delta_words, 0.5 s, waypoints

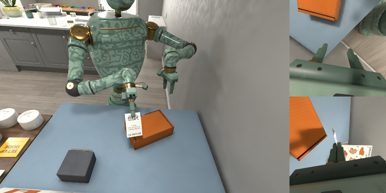R -32 493 470, 19 57 -80, 20 -82 -54, 0. L 174 499 703, 6 99 -10, -44 12 89, 60. Base. Camera 690, 3 63 78, 100 -5 0

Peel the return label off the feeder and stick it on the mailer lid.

R right 75 up 8 away 38 tipaway 17 ccw 11 tipleft 4 open 5 L right 0 B500500500
